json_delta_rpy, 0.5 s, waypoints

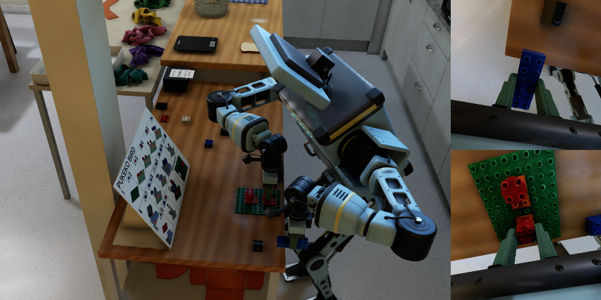R 331 86 50, 0 0 -100, -42 -91 0, 30. L 357 327 73, 0 0 -100, -43 -90 0, 30. Base. Camera 883 1119 1164, -28 -73 -62, -94 34 1

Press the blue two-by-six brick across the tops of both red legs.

{"right": {"position": {"x": -0.5, "y": 0.3, "z": 0.0}, "grip": 0.43}, "left": {"position": {"x": 0.5, "y": 0.2, "z": 0.1}, "grip": 0.00}, "base": {"forward": 0.0, "left": 0.2, "turn_left": 0.0}}
